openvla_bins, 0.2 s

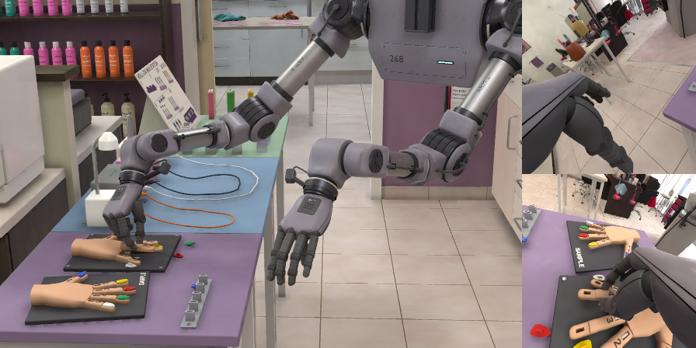R -290 160 1823, 25 96 16, -56 28 -78, 3, tips 14 35 124, 22 61 125, 5 45 63, -12 42 56, -28 40 51. L 56 172 1449, -9 97 21, 48 -14 86, 96, tips 15 12 123, 26 -105 124, 5 -106 125, -16 -106 122, -40 -102 103. Base. Camera 739, -2 -95 -30

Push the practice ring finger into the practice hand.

128 130 130 126 131 130 0 128 128 128 128 128 128 128 128 128 128 128 128 128 128 128 128 128 128 128 128 128 255 128 128 128 128 128 128 128 128 128 128 128 128 128 128 128 128 128 128
